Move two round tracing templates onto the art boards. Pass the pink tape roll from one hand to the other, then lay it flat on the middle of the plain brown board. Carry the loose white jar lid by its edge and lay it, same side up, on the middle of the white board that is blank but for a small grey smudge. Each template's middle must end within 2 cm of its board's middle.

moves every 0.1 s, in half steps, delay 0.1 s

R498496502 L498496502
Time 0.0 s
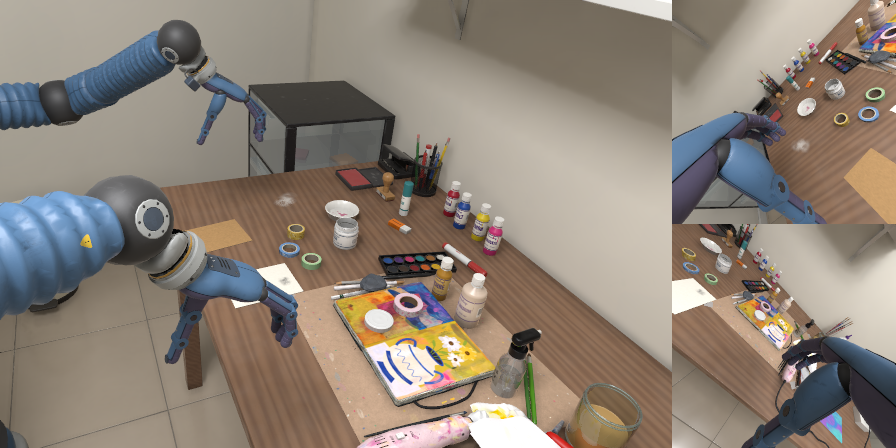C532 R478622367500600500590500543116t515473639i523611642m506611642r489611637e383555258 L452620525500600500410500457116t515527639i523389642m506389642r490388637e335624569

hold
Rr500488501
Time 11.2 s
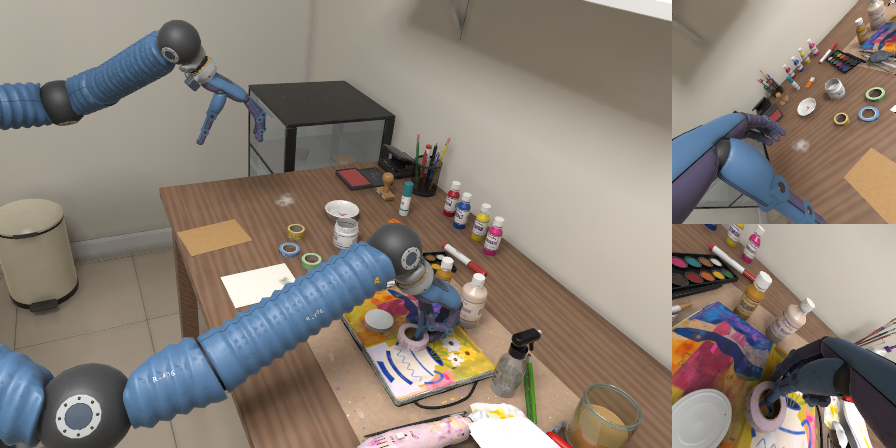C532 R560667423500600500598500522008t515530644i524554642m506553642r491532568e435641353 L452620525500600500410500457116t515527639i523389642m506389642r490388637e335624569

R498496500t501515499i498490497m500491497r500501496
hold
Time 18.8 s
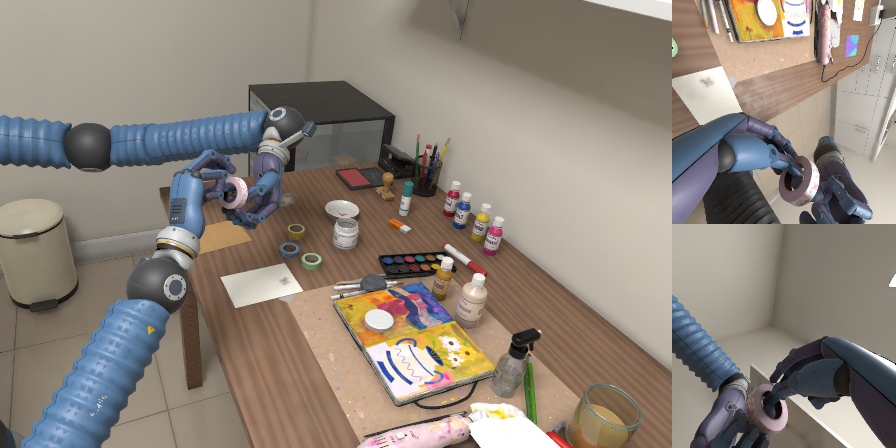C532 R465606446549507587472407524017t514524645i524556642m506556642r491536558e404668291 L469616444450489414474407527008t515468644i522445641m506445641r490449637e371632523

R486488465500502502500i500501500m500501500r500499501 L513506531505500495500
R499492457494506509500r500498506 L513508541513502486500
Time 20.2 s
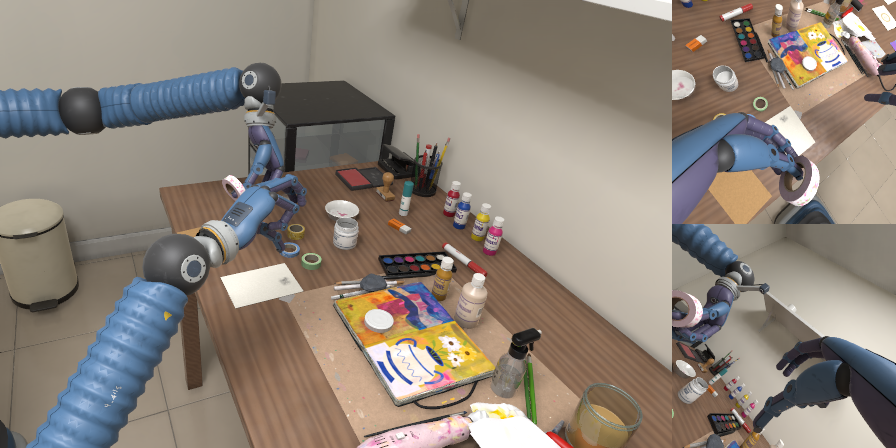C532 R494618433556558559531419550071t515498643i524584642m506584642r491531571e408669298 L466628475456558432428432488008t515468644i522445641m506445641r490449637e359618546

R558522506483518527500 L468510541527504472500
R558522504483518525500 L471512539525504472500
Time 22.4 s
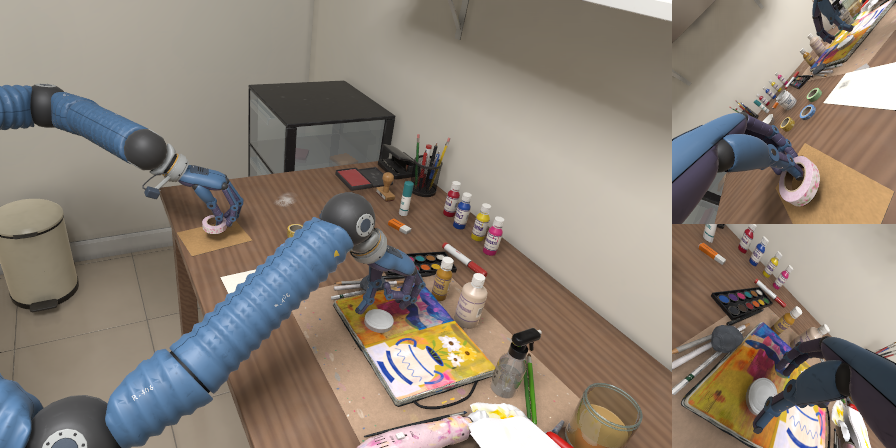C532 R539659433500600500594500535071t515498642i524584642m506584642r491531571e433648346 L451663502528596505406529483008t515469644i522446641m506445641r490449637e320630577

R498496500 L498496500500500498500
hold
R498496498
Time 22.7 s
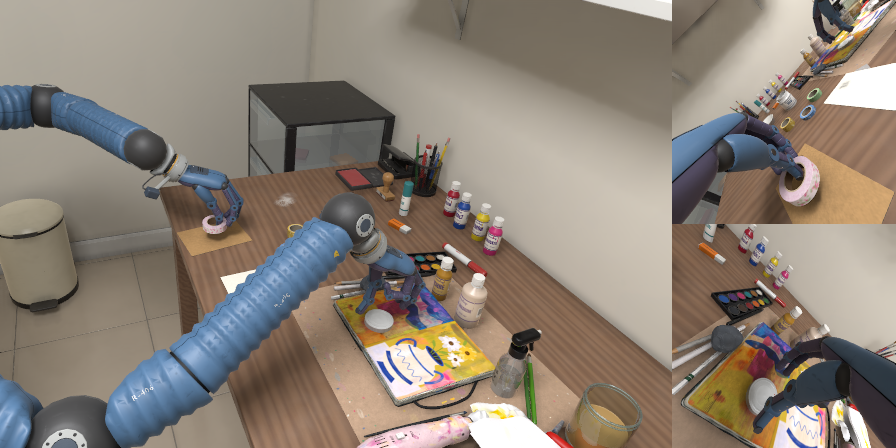C532 R539659433500600500594500535071t515498642i524584642m506584642r491531571e433648346 L451663502529596505406529483008t515469644i522446641m506445641r490449637e320630577

hold
hold
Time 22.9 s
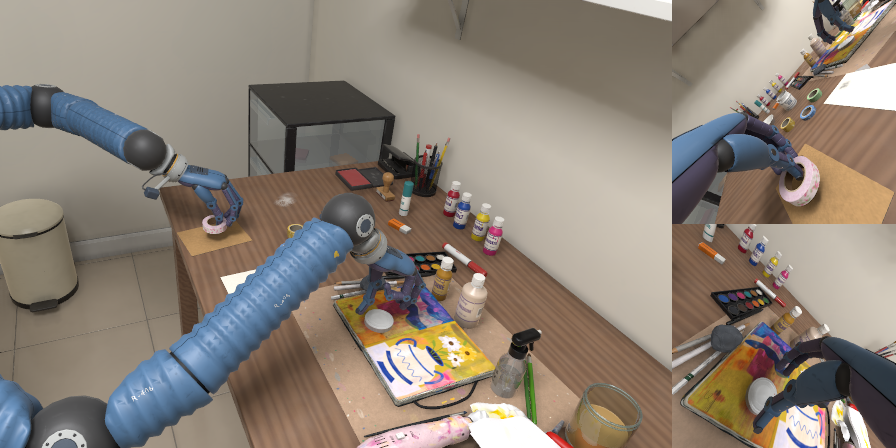C532 R539659433500600500594500535071t515498642i524584642m506584642r491531571e433648346 L451663502529596505406530483008t515469644i522446641m506445641r490449637e320630577

hold
R498508500 L498506500t500494500i500504498m500502499
R496520501502500500500 L498514500t500496500i500503498m500501499
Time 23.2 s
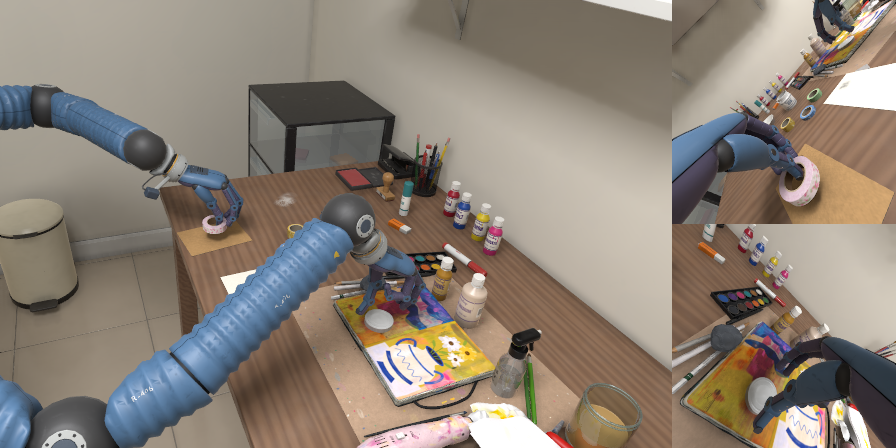C532 R539659433500600500594500535071t515498642i524584642m506584642r491531571e432648346 L451663502529596505406530483008t515469644i522446641m506445641r490449637e320630577

R496528501e496510501 L498518500t500497500i500502499
R498524500 L498516498500500502500t500498500i500501500
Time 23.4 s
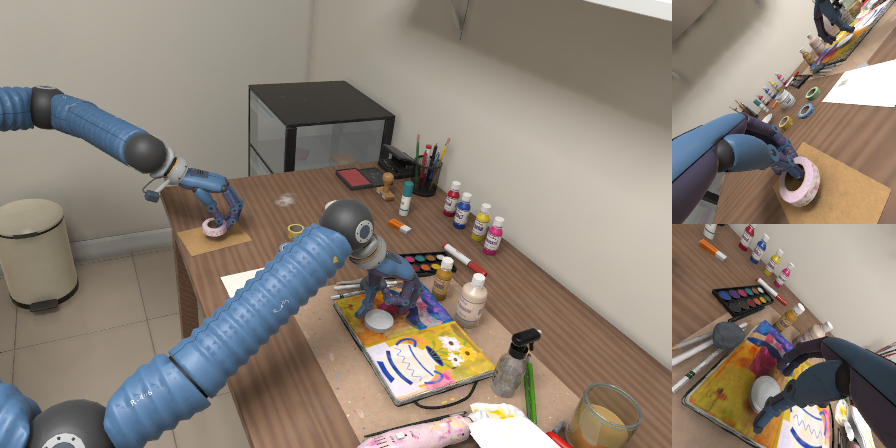C532 R539662433500600500594500535071t515498642i524584642m506584642r491531571e432649345 L451665502529596505406529483009t515469644i523446641m506445641r490449637e320631577

R498518498 L498512498m500501500
R496514499 L498510500t500498500
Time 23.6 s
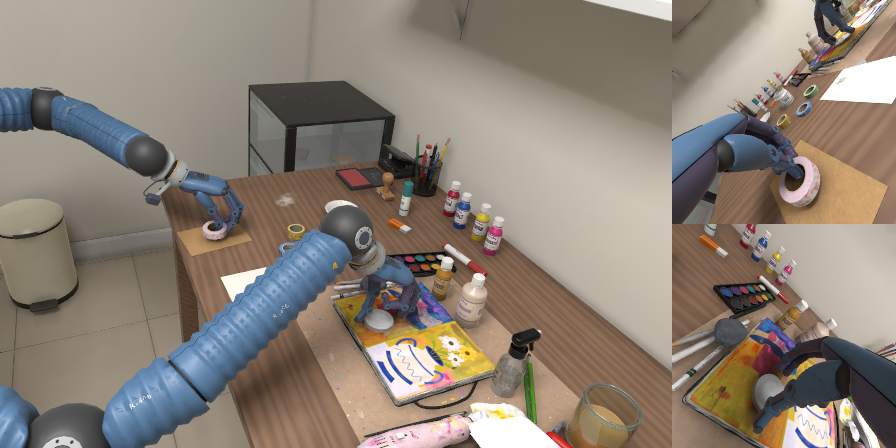C532 R539664433500600500594500535071t515498642i524584642m506584642r491531571e432650344 L451667502529596505406529483010t515470644i523445641m506445641r490449637e320632577

R498504502 L498504500i499502499
hold
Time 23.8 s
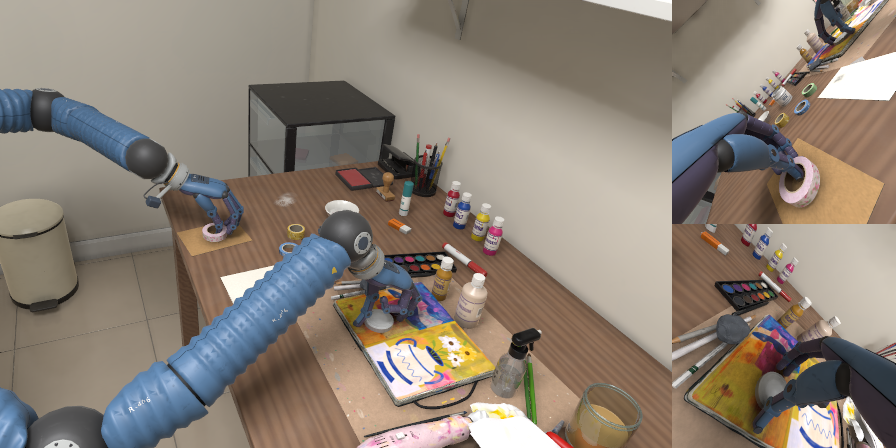C532 R539667433500600500594500535071t515498642i524584642m506584642r491531571e431651344 L451668502528596505406528483010t515470644i523445642m506445642r490449637e320633576

hold
Rt500502501i500498500m500498500
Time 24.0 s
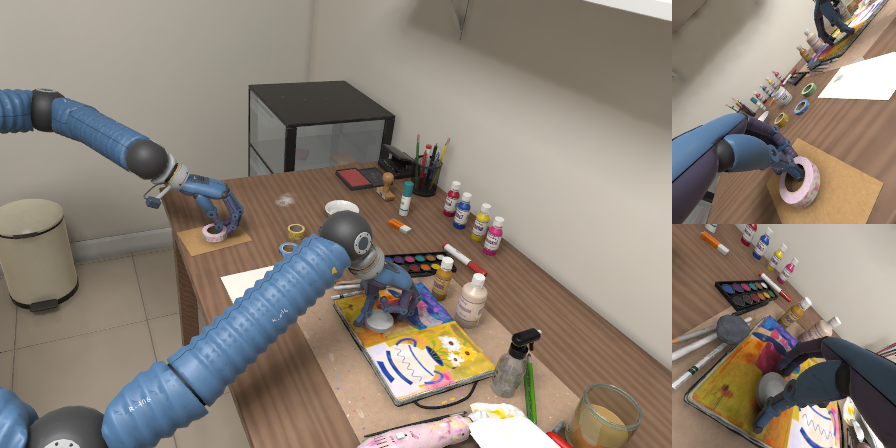C532 R539667433500600500594500535071t515498642i524584642m506584642r491531571e431651344 L451669502528596505406529483010t515470644i522445641m506445642r490449637e320633576

Rt500505501i500495500m500495500 Lt500499500i500501500m500501500
Ri500495500m500495500 Lt500501500i500499500m500499500
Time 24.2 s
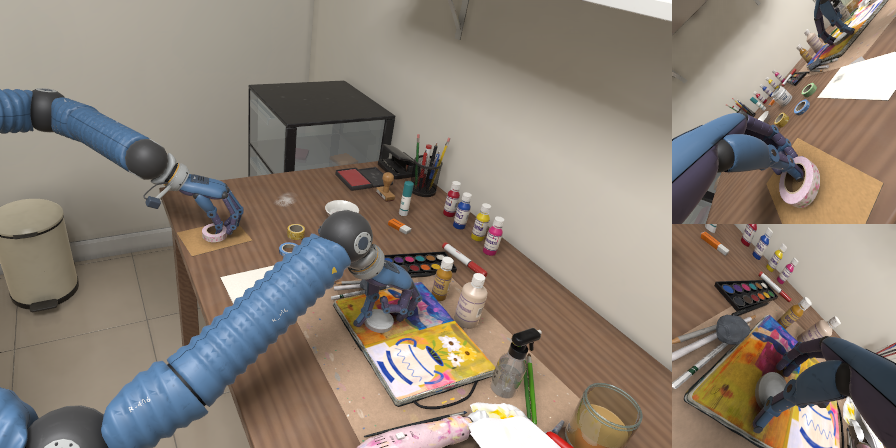C532 R539667433500600500594500535069t515499643i524583642m506583642r491531571e431651344 L451669502528596505406529483010t515470644i522445641m506445642r490449637e320633576

Ri500495500m500495500 Lr500499500
Rt500504501i500495500m500495500 Lt500501500i500499500m500498500r500498500
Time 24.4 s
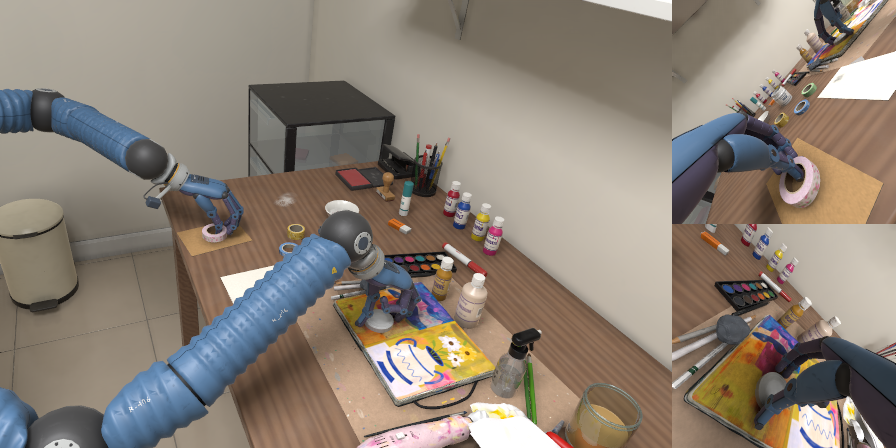C532 R539667433500600500594500535062t515502643i524579642m506579642r491531571e431651344 L451669502528596505406529483011t515471644i522444642m506444642r490449637e320633576

Ri500495500m500494500 Lt500502500i500499500r500498500
Rt500504500i500494500m500494500 Lt500504500i500497500m500497500r500497500
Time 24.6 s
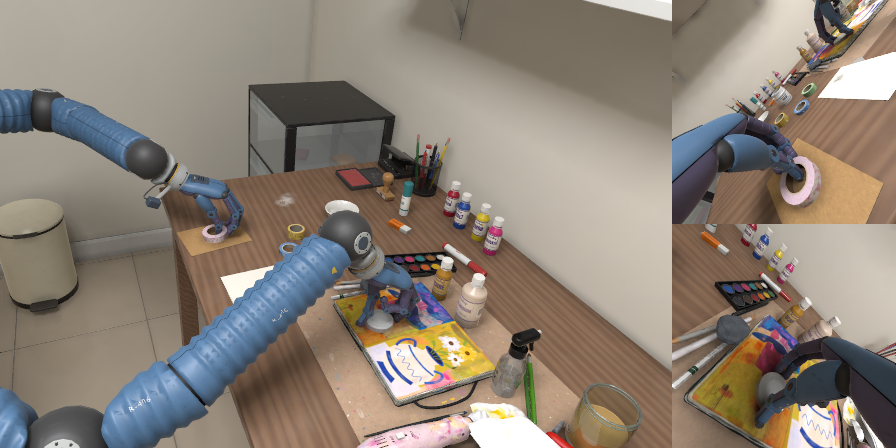C532 R539667433500600500594500535059t515503643i524577642m506577642r491531571e431651344 L451669502528596505406529483012t515471644i522444641m506444642r490448637e320633576

Rt500499500i500494500m501500500 Li500498500m500498500
Rt501500500i500499500m501499499 Lt500503500i500499500m500499500
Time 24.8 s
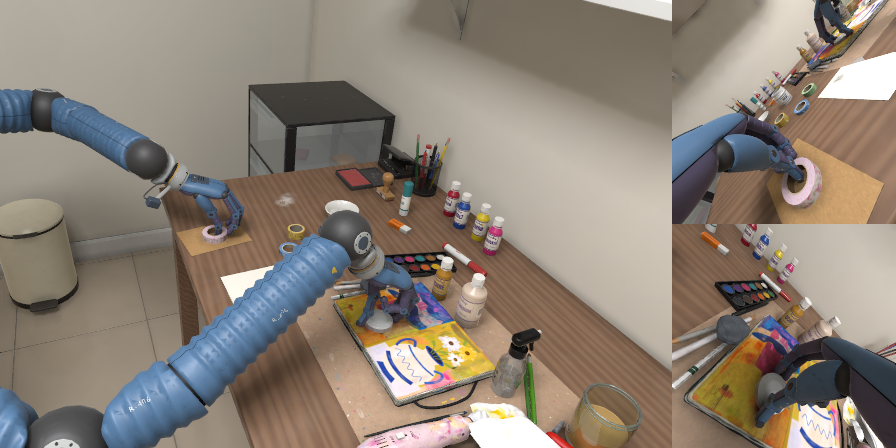C532 R539667433500600500594500535055t515504643i524573643m506574643r491531571e431651344 L451669502528596505406529483016t515472644i522442641m506442642r490446637e320633576

Rt500503501m500498499r500501498 Lt500503500i500501500
Rr500501497
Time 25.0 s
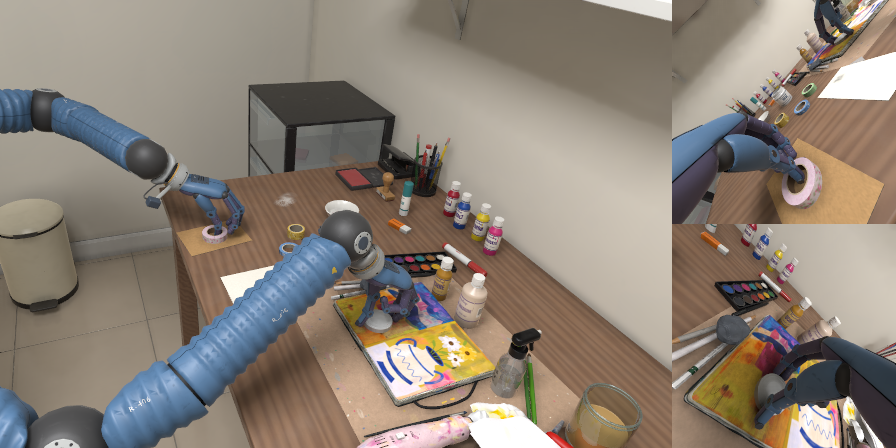C532 R539667433500600500594500535056t515502643i524573643m507574642r491531571e431651344 L451669502528596505406529483017t515473645i522442641m506441642r490445637e320633576

Rt500504501r500500496
Ri500499499r500501497
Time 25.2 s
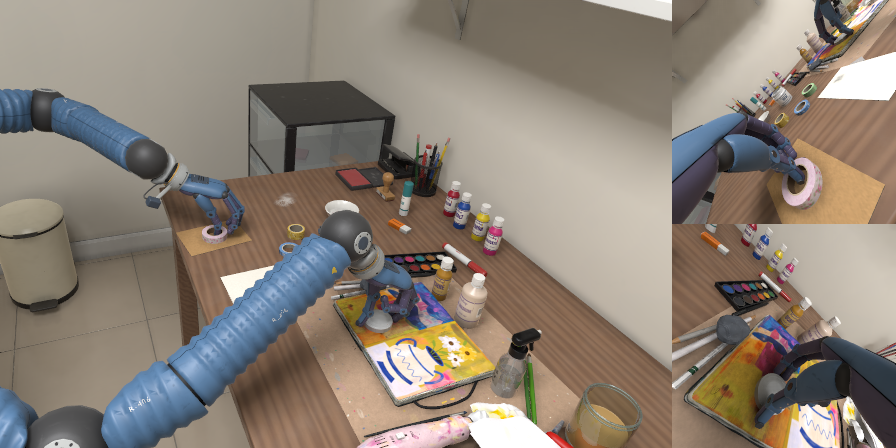C532 R539667433500600500594500535055t515503643i524573643m506574642r491532568e431651344 L451669502528596505406529483017t515474645i522442641m506441642r490445637e320633576

Rr500501498
hold
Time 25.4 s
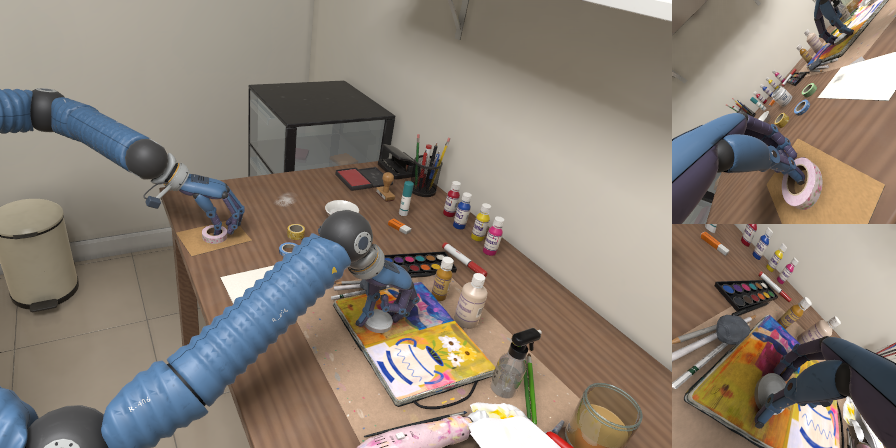C532 R539667433500600500594500535055t515503644i524573642m506574642r491532566e431651344 L451669502528596505406529483017t515474645i522442641m506441642r490445637e320633576

Rr500500499
R498490500 L498490502t500502501
R496480501 L498476502
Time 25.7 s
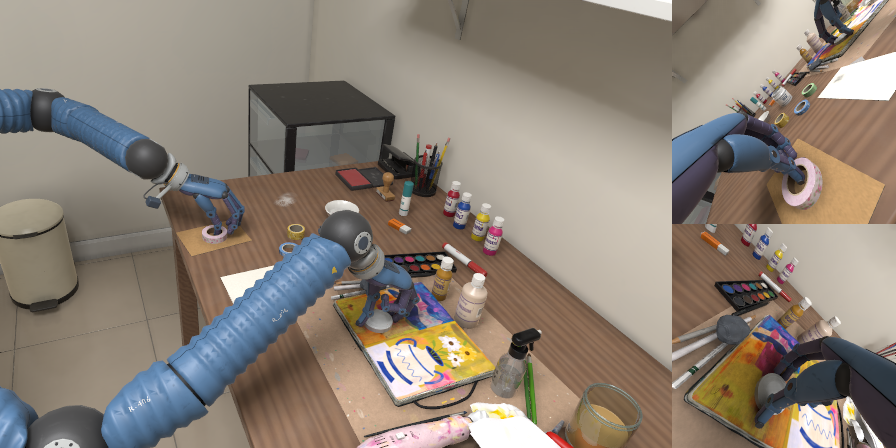C532 R539667433500600500594500535055t515503644i524573642m506574642r491533565e431651344 L451669502528596505406529483017t515474645i522442641m506441642r490445637e320633576

R489464504 L495456503t500501500
R481448507500498500500 L489436506i500499500r500496500e499470508
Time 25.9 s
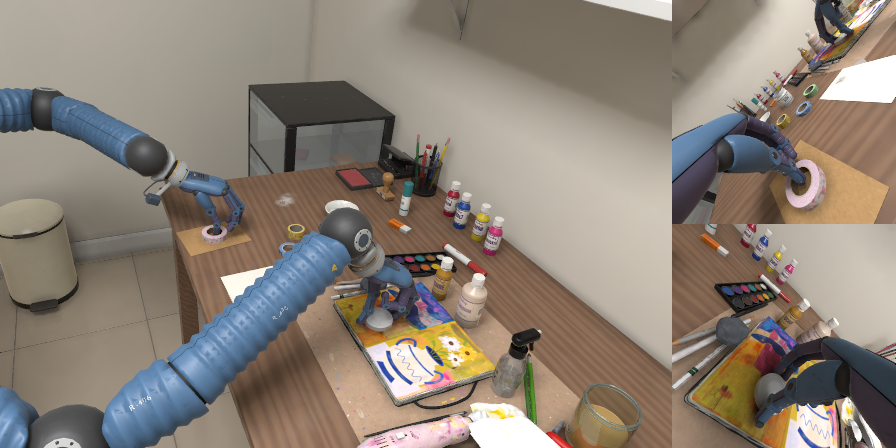C532 R539665433500600500594500535055t515504644i524573642m506574642r491533565e431651344 L451666502528596505406529483019t515476645i522442641m506441642r490445637e320632577

R463438514500496500500 L479422515t500505499i501494500m500495500r500490500e491460515
R441438524500494500500 L471414523t500509499i501490500m500491500r500488500e480458519
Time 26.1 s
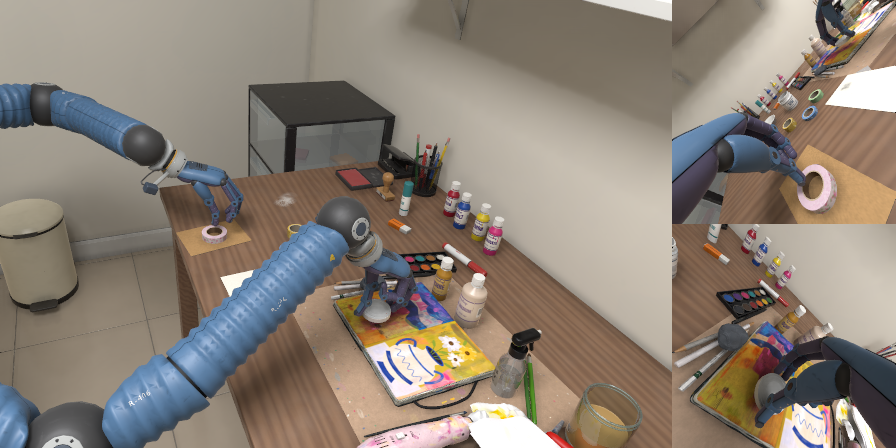C532 R537661434500600500594500535055t515504644i524573642m506574642r491533565e432649344 L450661502528596505406529483019t515476645i522442641m506441642r490444637e320629577

R421452535500492500500 L460418531t500512499i500488500m500489500r500488500e467460525
R409462541500490500500 L453420538t500512499i500489500m500489500r500489500
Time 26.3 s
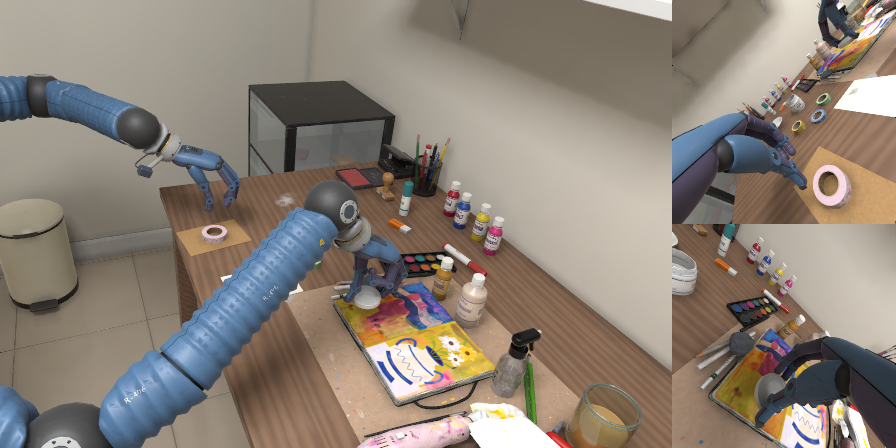C532 R530653437500600501593499537055t515504644i524573642m506574642r491533565e432649344 L447650505528596505406529483033t515482644i523434641m506434642r490434637e318624580

R401478543500490502500 L448436544t500512499i500489501m500489500r500489500
R399486545500490502500 L450446542t500512499i500490501m500489501r500489500
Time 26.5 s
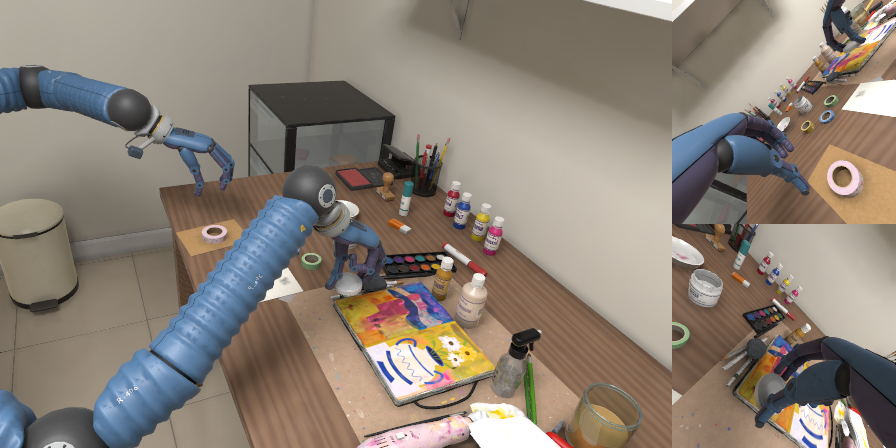C532 R523651440501600501592499540055t515504644i524573642m506574642r491533565e431650343 L443644508528596505406529483043t515487644i523429642m506429642r490428638e313620583

R397494545500490502500 L458458533t500512498i500490500m500489500r500489500
R397502545500490502500 L467470525t500511498i500490500m500490500r500489500
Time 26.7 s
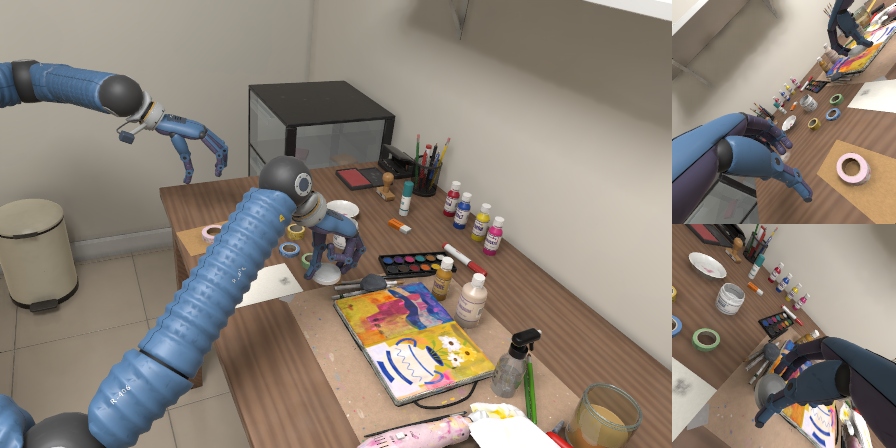C532 R512649445501600501590499543055t515504644i524573642m506574642r491533565e431652342 L438639513528596505406529483058t515495644i523422642m506422642r490421638e307617586

R401512543500492502500e489526506 L479480515m500493500
R403524542500492500500 L491490506i500496500
